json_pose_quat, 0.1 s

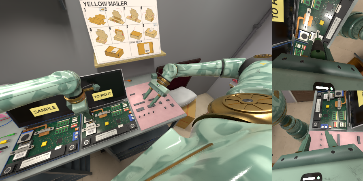R 333 -295 164, 0 71 -71, 100 -1 0, 49. L 448 12 173, 0 2 -100, -99 15 0, 33. Base. Head -36 46. Camera 111 -48 587, 56 -41 -72, -59 -81 0
{"right": {"position": [0.333, -0.295, 0.164], "rotation": [0.269, -0.656, -0.651, -0.270], "gripper": 0.049}, "left": {"position": [0.448, 0.012, 0.173], "rotation": [0.007, -0.651, 0.759, 0.008], "gripper": 0.033}, "base": [0.000, 0.000, 0.000], "head": [-0.627, 0.803]}

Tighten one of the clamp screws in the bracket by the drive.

{"left": {"position": [0.447, 0.012, 0.171], "rotation": [0.008, -0.444, 0.896, 0.006], "gripper": 0.023}, "head": [-0.624, 0.803]}
